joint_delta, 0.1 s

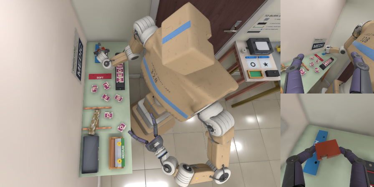R joints -1 12 10 69 71 -54 123, 172 -630 78, -22 -69 -69, -95 32 -1, 58, tips 0 -37 146, 0 37 146. L joints 9 48 -13 127 -51 26 165, 279 99 437, 3 -100 -7, -91 -6 42, 126, tips 0 75 146, 0 -74 147. Torso joints 737. Base. Camera 389 160 1258, -23 -23 -95, -83 55 7

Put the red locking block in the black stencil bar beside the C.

R551507514429536488514486t500515497i500479496 L500500500501500500501500 B500500500
